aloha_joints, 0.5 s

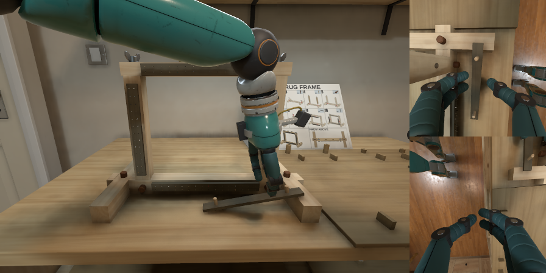R joints 77 86 -59 124 96 -87 58, 381 -287 162, 0 0 -100, 100 0 0, 3, tips 0 -10 146, 12 10 146, -12 10 146. L joints 101 17 -85 66 92 -64 69, 522 -125 77, 11 -22 -97, -99 0 -11, 32, tips 0 25 145, 12 -24 146, -12 -24 147. Torso joints 466. Base. Head 0 16. Camera 201 0 262, 96 0 -28, 0 -100 0
[1.766, 0.297, -1.488, 1.146, 1.600, -1.122, 1.196, 0.25, 0.000, 0.025, 0.145, 0.012, -0.024, 0.146, -0.012, -0.024, 0.147, 1.345, 1.498, -1.034, 2.171, 1.670, -1.517, 1.004, 0.02, 0.000, -0.010, 0.146, 0.012, 0.010, 0.146, -0.012, 0.010, 0.146, 0.466, 0.000, 0.000, 0.000, 0.000, 0.280]

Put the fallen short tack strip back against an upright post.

[1.728, 0.247, -1.496, 1.069, 1.581, -1.097, 1.162, 0.25, 0.000, 0.025, 0.145, 0.012, -0.024, 0.146, -0.012, -0.024, 0.147, 1.345, 1.498, -1.034, 2.171, 1.670, -1.517, 1.004, 0.02, 0.000, -0.010, 0.146, 0.012, 0.010, 0.146, -0.012, 0.010, 0.146, 0.466, 0.000, 0.000, 0.000, 0.000, 0.281]
